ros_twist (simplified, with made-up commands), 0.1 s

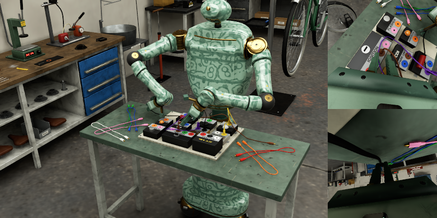R 296 -326 904, -28 -73 -62, 94 -35 -2, 10. L 460 7 968, 19 -60 -78, -95 -32 2, 20. Base. Camera 1938 888 1877, -75 -51 -43, -54 84 -5

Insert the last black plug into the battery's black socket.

right_twist: {linear: {x: 0.053, y: 0.139, z: 0.166}, angular: {x: 0.69, y: 0.06, z: 0.09}}
right_gripper: {position: 0.000}
left_twist: {linear: {x: -0.061, y: 0.143, z: 0.090}, angular: {x: 0.62, y: 0.30, z: 0.02}}
left_gripper: {position: 0.040}
cmd_vel: {linear: {x: 0.000, y: 0.000}, angular: {z: 0.00}}
